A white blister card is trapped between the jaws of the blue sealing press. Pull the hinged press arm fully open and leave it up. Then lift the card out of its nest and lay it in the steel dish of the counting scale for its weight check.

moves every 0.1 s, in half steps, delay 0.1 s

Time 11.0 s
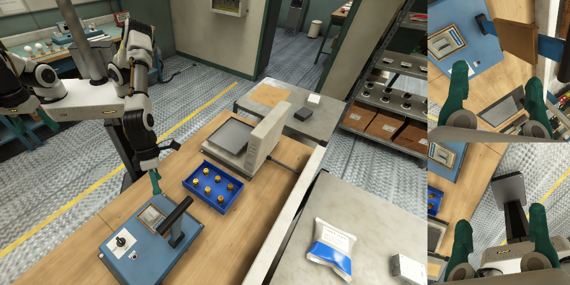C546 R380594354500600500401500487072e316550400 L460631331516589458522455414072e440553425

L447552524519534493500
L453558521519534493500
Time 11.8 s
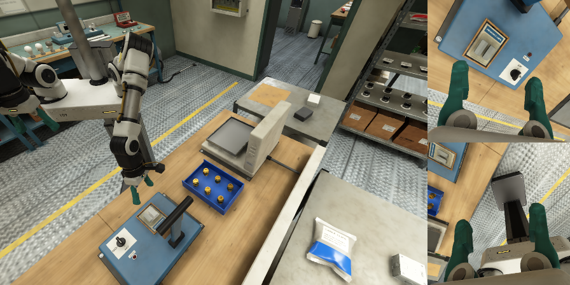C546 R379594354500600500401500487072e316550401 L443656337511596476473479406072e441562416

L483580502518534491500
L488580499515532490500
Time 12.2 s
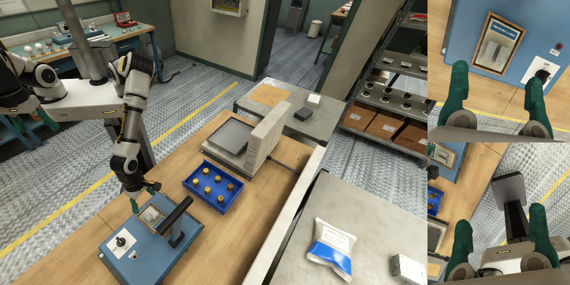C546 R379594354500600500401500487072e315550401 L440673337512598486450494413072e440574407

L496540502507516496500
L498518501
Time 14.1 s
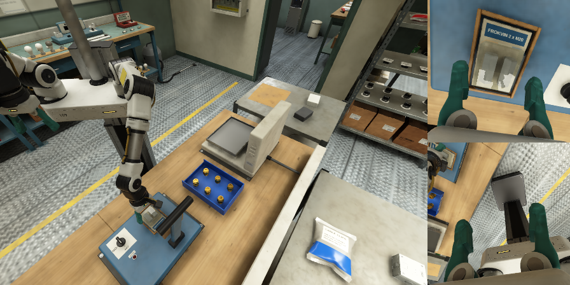C546 R379594354500600500401500487072e315550401 L440692336514599490440500420072e439589402

L500514500
hold
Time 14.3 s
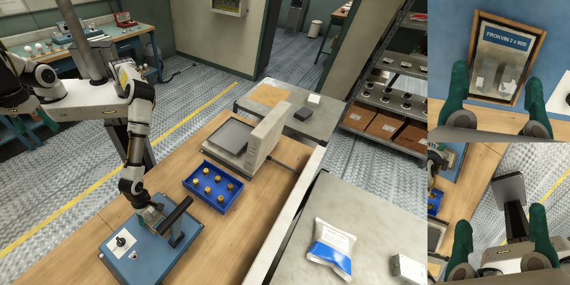C546 R380594354500600500401500487072e315550401 L441695335514599490440500420072e438593401

L499498503
L499498503500500500481
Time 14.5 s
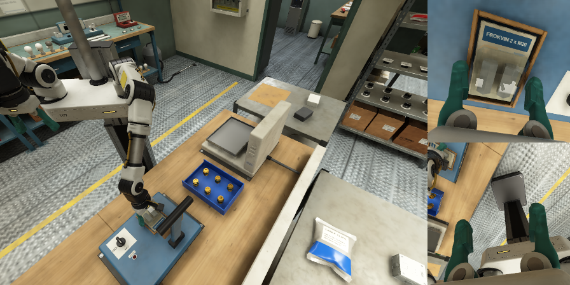C546 R379594354500600500401500487072e315550401 L441695335514598490440500420072e438593401

hold
hold
hold
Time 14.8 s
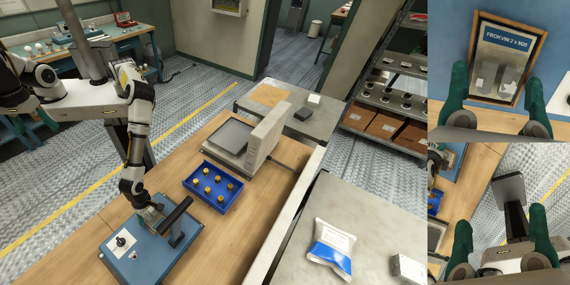C546 R379594354500600500401500487072e315550401 L441695335514599490440500420072e438593401

hold
L498498501500500500492
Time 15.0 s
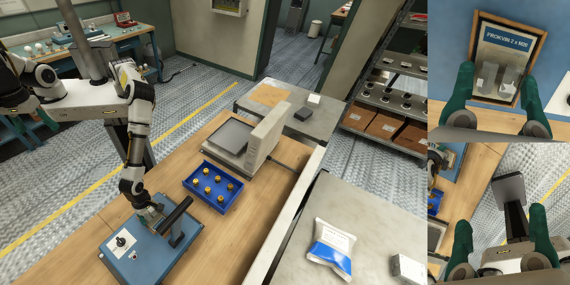C546 R379594354500600500401500487072e315550401 L441695335514599490440500420058e438593401

L498496501
L499488503
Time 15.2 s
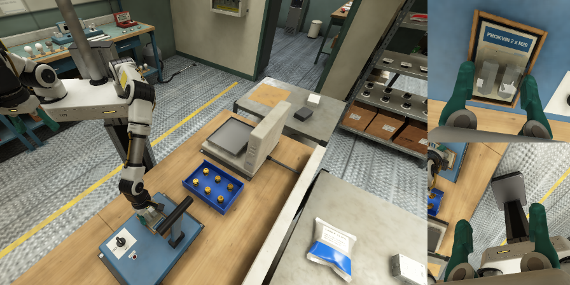C546 R379594354500600500401500487072e315550401 L441695335514599490440500420057e438593401

L499478503500500500504
L498464501
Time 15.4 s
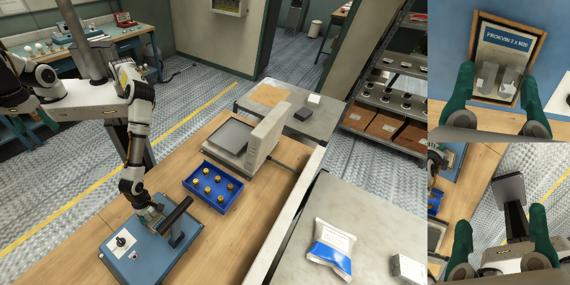C546 R379594354500600500401500487072e315550401 L441695335514599490440500420057e439593401

L496452502
L497456504
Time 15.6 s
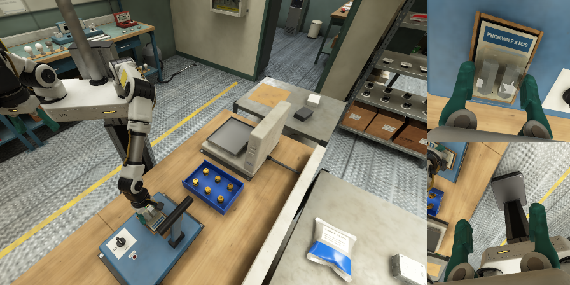C546 R380594354500600500401500487072e315550401 L441692335514599490440500420057e439590402

L499470503
L498484501500500500500
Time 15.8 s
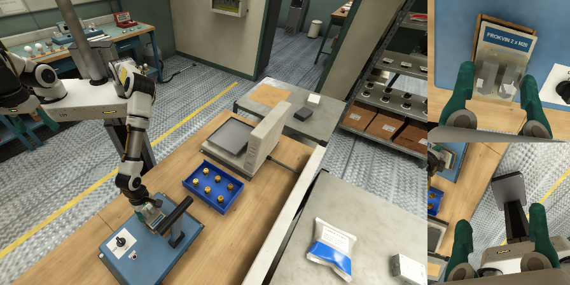C546 R379594354500600500401500487072e315550401 L441687335514599490440500420057e439587403

hold
hold
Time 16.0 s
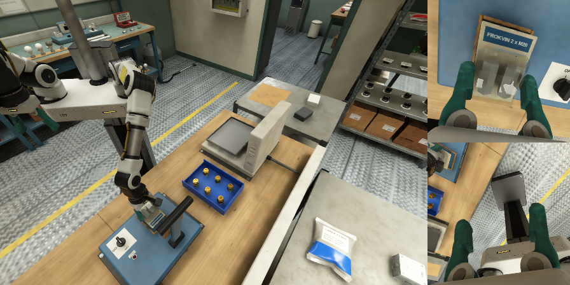C546 R379594354500600500401500487072e315550401 L441685335514599490440500420057e440586403

hold
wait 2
L505492511
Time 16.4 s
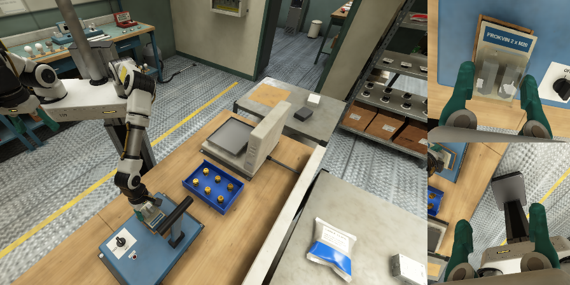C546 R379594354500600500401500487072e315550401 L441685335514599490440500420057e440586403

L513484522
L530476543
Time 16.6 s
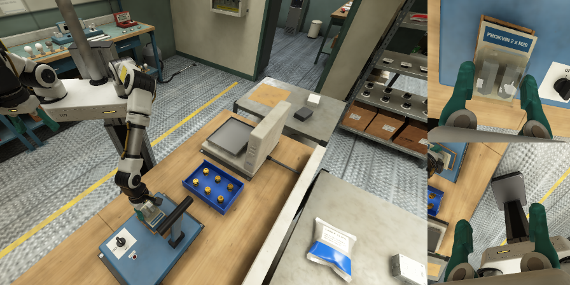C546 R379594354500600500401500487072e315550401 L441684336514598490440500420057e440585403

L544474561
L556476577
